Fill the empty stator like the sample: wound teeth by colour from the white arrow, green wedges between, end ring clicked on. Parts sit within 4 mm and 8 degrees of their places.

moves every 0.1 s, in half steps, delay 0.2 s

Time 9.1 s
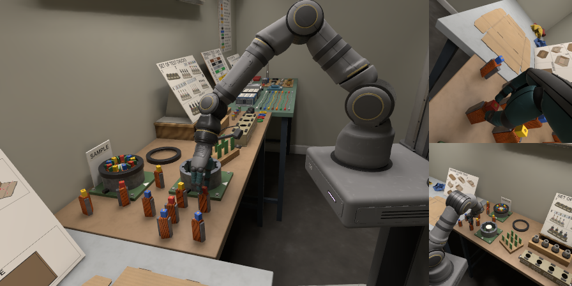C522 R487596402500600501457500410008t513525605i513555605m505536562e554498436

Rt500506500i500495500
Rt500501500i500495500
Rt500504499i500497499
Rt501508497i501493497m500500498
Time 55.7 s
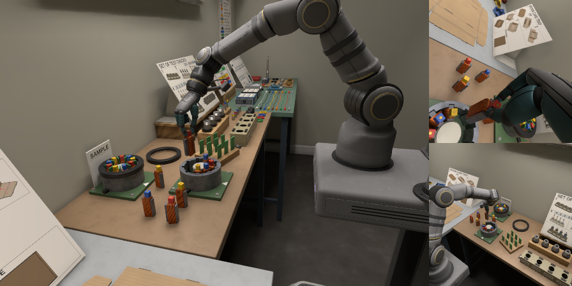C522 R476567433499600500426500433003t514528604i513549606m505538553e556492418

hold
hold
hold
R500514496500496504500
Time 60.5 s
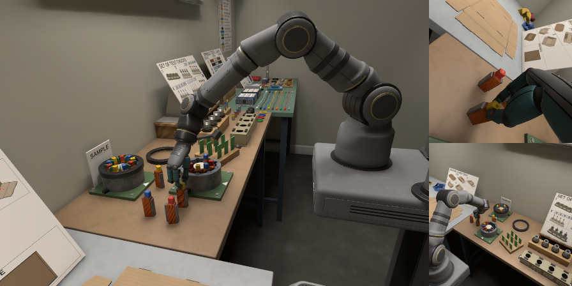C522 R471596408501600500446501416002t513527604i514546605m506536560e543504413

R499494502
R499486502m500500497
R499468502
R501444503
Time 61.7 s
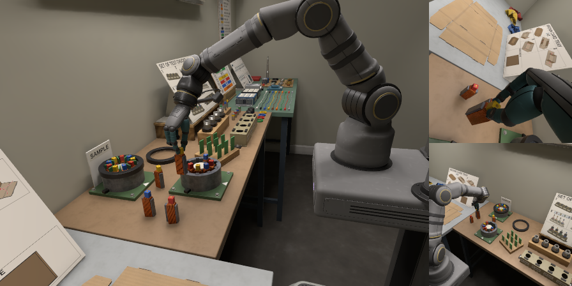C522 R472569412500600500436500424002t513527605i514546606m506538553e554493412

R539496565500580500500
R534500557500580500500
R531500551500580500500
R526498543500580500500
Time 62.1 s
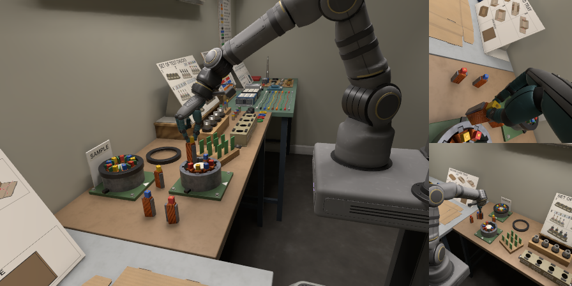C522 R480567424500600500406500465002t513527605i514546606m506538553e569485412

R523498539501580498500
R519498535501580498500
R517500533500580500500e512502449
R517500531500580500500
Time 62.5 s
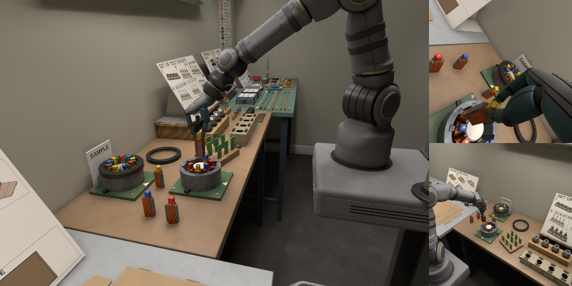C522 R484567430501600500400501504002t513527605i514546606m506538553e575483412

R516498532502580501500
R517494533502582501500
R517494533502582501500
R518496532502582501500
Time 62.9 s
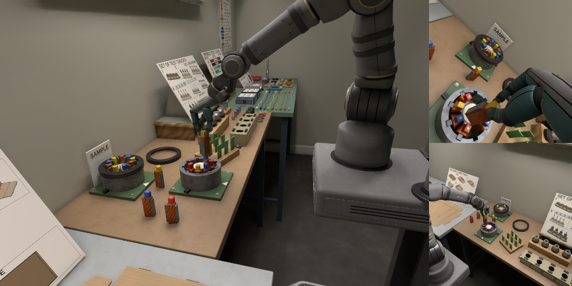C522 R487568435501600499412501548002t513527605i514546606m506538553e576484402

R517510531503580499500
R516524528501574498500
R512544523501556498500
R509554517500534500500t502512496
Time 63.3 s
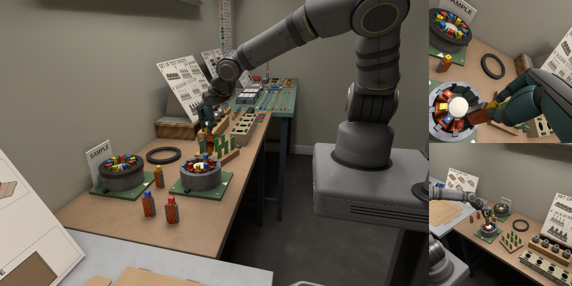C522 R490568440500600500443500582002t513527605i514546606m506538553e571492384

R506544510500516500500
hold
hold
hold
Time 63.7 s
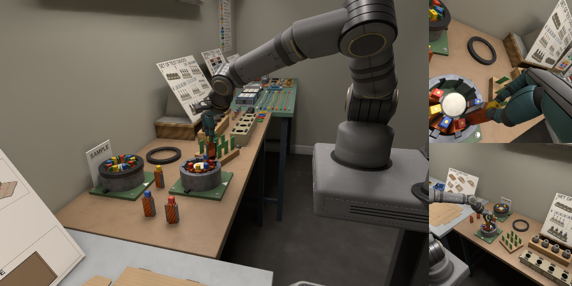C522 R491576442501600500461500592002t513527605i514547606m506538553e564501377

R500498500
hold
R499500502503502499500
R498506503505508496500
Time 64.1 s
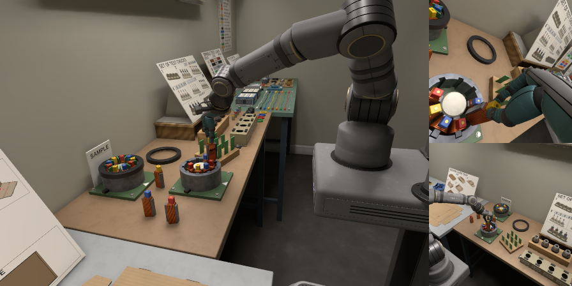C522 R491576442501600500461500592002t513527605i514547606m506538553e564501377

R496514502505510496500
R496524502
R499534502
R501544503
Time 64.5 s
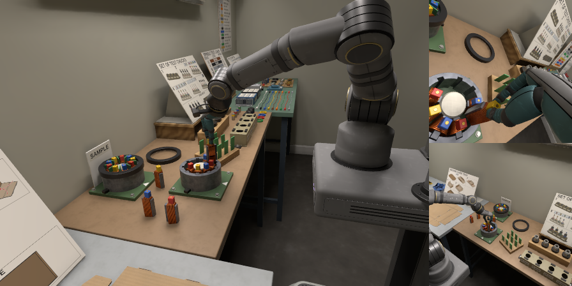C522 R491578442503600502465499594002t513527605i514547606m506538553e561505375

R501552503
R501558503
R501554503
R501544503
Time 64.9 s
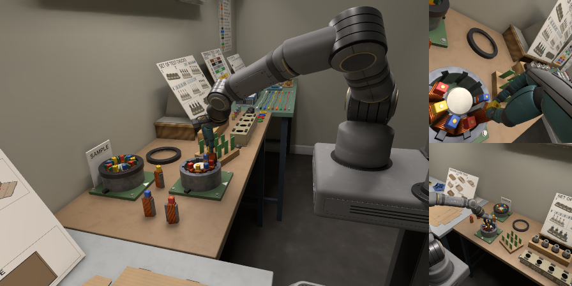C522 R491585443503600502466499594002t513527605i514547606m506538553e559507375

R501530503
hold
hold
hold
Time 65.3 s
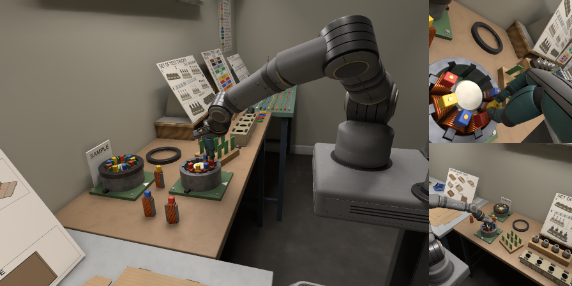C522 R491593443503600502466499594002t513527605i514547606m506538553e556510375

hold
hold
Rt502508498i501492497
R500494500t500502499i500498499
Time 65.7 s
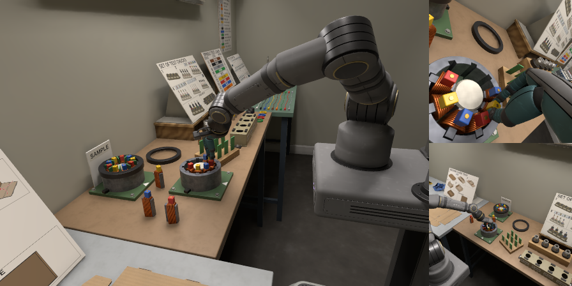C522 R491593443502600502466499594002t513527605i514547606m506538553e556510375

R498476499500498500500t500499500i500501500
R494454494500494500500t500499500i500501500
R477438477500480500500t500498500i500502500
R455438455500464500500t500498500i500502500
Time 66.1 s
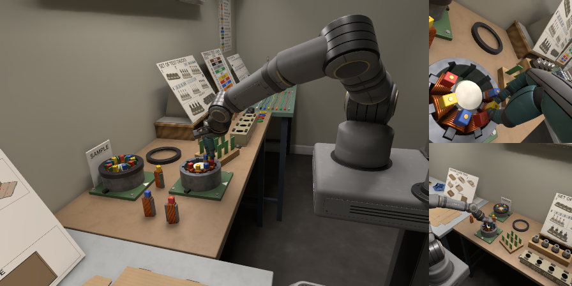C522 R491591443502600502465499594005t513526605i514548606m506538553e556510374

R430456431499446502500t500493500i499510500m500499504
R413478411499432502500t500491500i499512500
R401494400496428502500t500494500m500499507
R395498391497430501500t500498500
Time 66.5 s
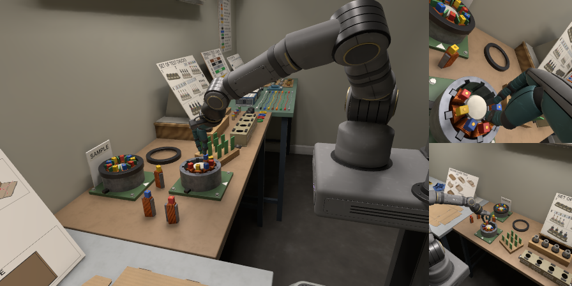C522 R483582434502600503446499584011t513522605i513553606m506537554e561504376

R391498389496438502500m500500505e464510525
R390500387497446501500
R396508392497456501500
R406518403497464501500
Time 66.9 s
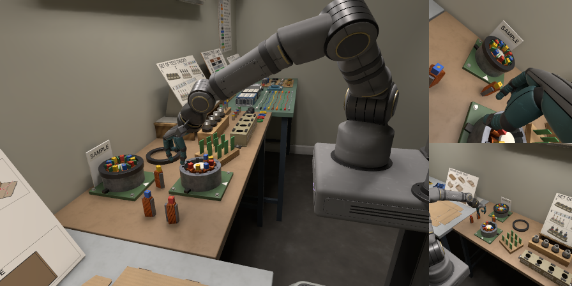C522 R463581414500600502416499554018t513518605i513561606m506536561e556504382

R431536432497476501500
R457548458497486501500
R482542483
R494524494
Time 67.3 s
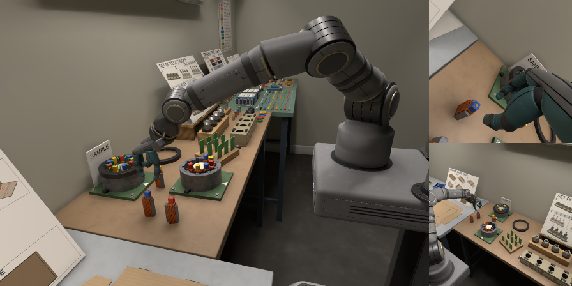C522 R451585401501600501408500540018t513518605i513561606m506536562e549510383

hold
hold
hold
R501514503497500501500t500504500i500495500
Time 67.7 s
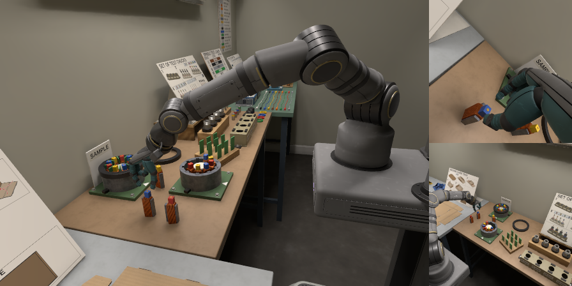C522 R449589400500600501408500539018t513518605i513561606m506536562e547513383

R501528503t500506500i500493500
R501538503497502501500t500506500i500492500
R501534503t500505500i500492500
R501522503t500505500i501492500
R501510503t500505500i501492500
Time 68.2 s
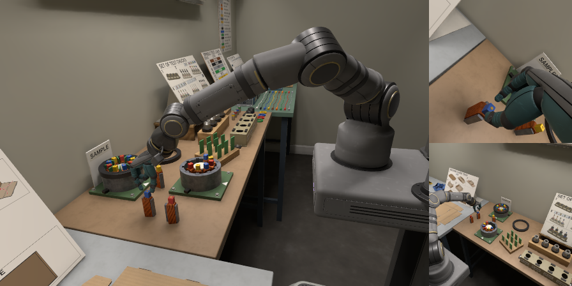C522 R449593400500600500408500539010t513523605i513555606m506536562e546514383

Rt500505500i501494499
Rt500503499i501493498
Rt500507497i501490496m500500499
Rt501512496i502487495m500500497
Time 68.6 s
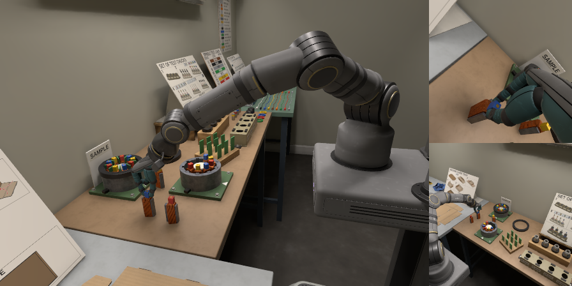C522 R449595400500600500408500540004t513526605i513549607m506536562e545516383

hold
Rm500500497
R502494501m500500497
R502488501
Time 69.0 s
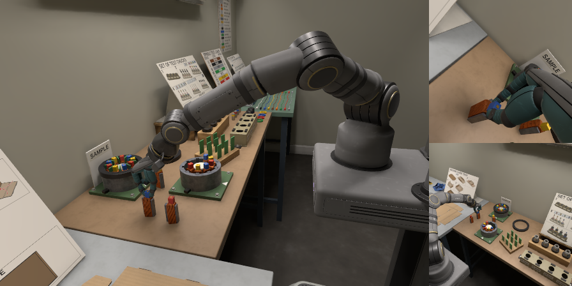C522 R449596400500600500408500540003t513526605i513548606m506536559e545516383

R501470503
R499450502m500500497
R501426503
R501408503
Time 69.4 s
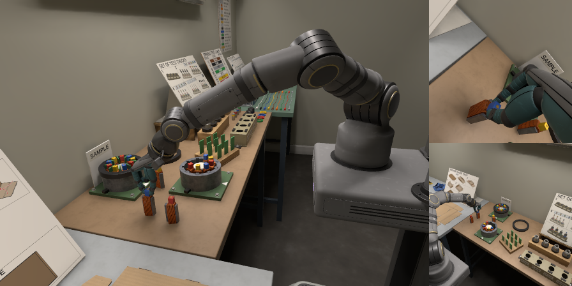C522 R449593400500600500408500540003t513526605i513548606m506537557e546515383

R503394506500498500500m500501498
R506394513500494500500
R522406538500482500500
R540426570500470500500
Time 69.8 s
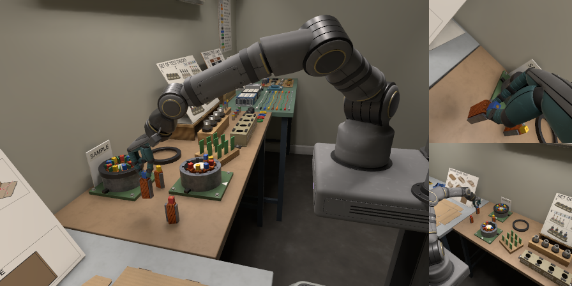C522 R449579400500600500408500539004t513526605i513548606m506537554e549509384

R558454602498458499500
R570478618498452499500
R575492625500454500500
R574498623502460501500e541454601
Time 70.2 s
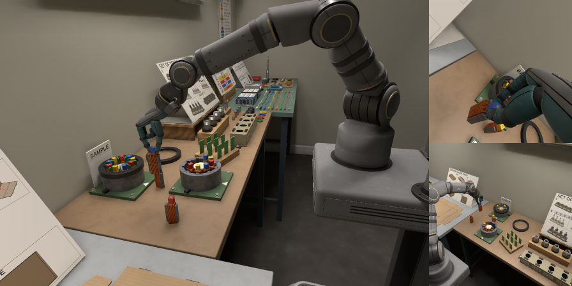C522 R456567412500600499403500523004t513526605i513548606m506538553e555497394

R569512615502468501500e531472581
R559530600500476500500
R542546571500484500500
R524552542
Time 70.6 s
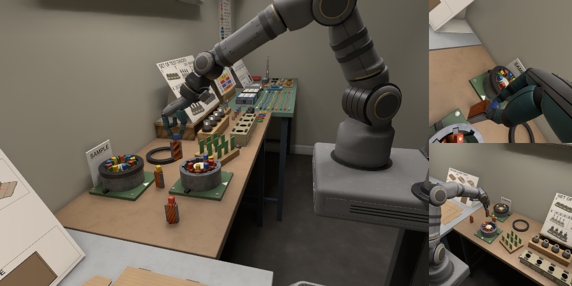C522 R468568431500600499400500501004t513526605i513548606m506538553e562488412

R510538518
hold
hold
R502500501
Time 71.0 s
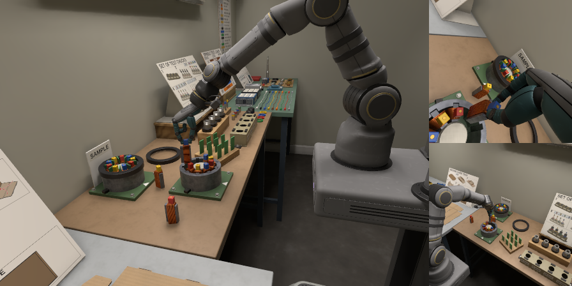C522 R472576438500600499400500495004t513526605i513548606m506538553e561489419

hold
hold
R498504499501502498500
R498512496504506498500
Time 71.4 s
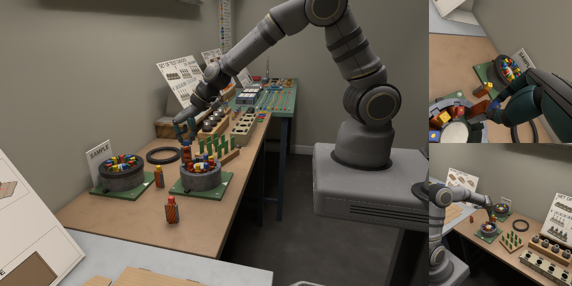C522 R473576438500600499400500495004t513526605i513548606m506538553e561489419

R498522496
R499530497
R502542501
R501550503
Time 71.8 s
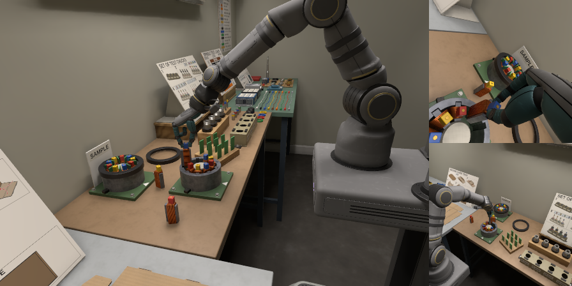C522 R472579438501600501400501498004t513526605i513548606m506538553e560489418

R500554500
R500552500t503512496i502489496
R502544501
R501534503
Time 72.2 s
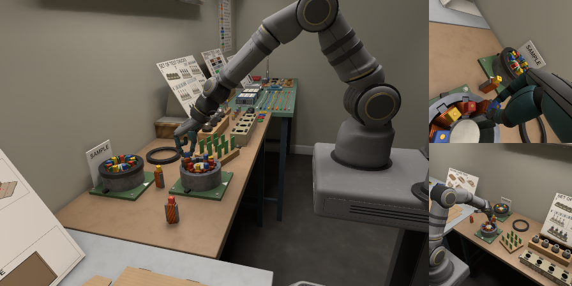C522 R472588438501600501400501498004t513526605i513548606m506538553e556492421

R501522503
hold
hold
Rt500511497
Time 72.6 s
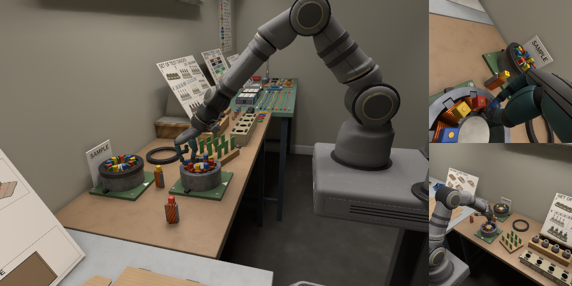C522 R472593438501600501400501498004t514526604i514548606m506538553e554494424

hold
hold
Rt500506498i501494498
R500496500t501500500i500501500
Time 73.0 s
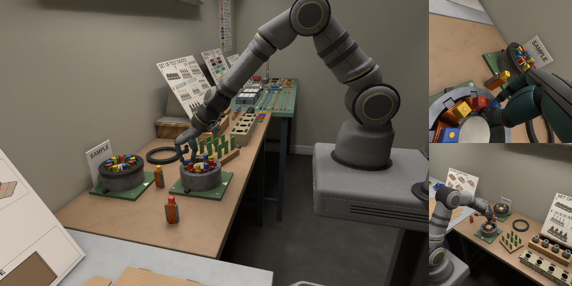C522 R472593438501600501400501498004t514526604i514548606m506538553e554494424

R498478499t500499500
R498458492t500499500i500501500
R495440465500502500500t500498500i500502500
R492436430t500498500
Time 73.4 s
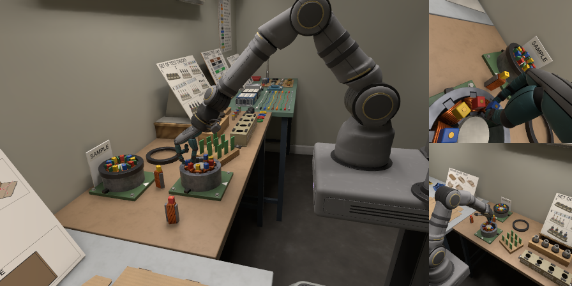C522 R472591438501600501400501498006t514525605i514549606m506538553e555494423

R487452392500504500500t499492500i499511500m500500503
R482474369500508500500t499491500i499512499m500500504
R481492354498518499500t499494500m500499503
R481500352497526501500t499498500m499499506e509528363
